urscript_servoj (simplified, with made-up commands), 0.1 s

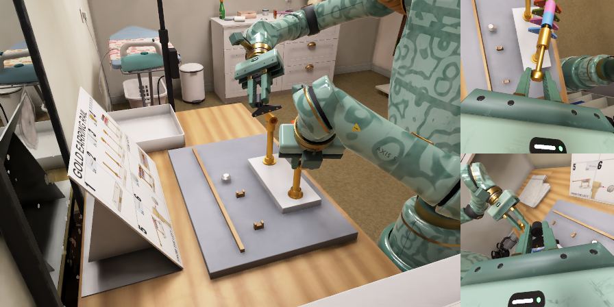R joints 26 68 -34 118 -81 45 -33, 433 -199 1098, 36 82 -45, 73 -55 -42, 20. L joints 52 14 -56 92 110 -106 -18, 402 -41 1016, -23 -52 -82, -91 41 0, 24. Torso joints 426. Base. Camera 732 465 1387, -28 -81 -51, -94 34 -2
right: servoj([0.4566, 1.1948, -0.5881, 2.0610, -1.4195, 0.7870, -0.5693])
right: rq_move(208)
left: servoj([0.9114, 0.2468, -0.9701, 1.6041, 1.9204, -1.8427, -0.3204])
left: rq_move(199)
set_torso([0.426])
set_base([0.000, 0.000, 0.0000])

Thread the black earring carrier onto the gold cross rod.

right: servoj([0.0702, 1.2665, -0.2842, 2.1055, -0.9617, 0.6733, -1.1036])
right: rq_move(221)
left: servoj([0.9121, 0.2472, -0.9689, 1.6040, 1.9233, -1.8425, -0.3211])
left: rq_move(221)
set_torso([0.425])
set_base([0.000, 0.000, 0.0002])
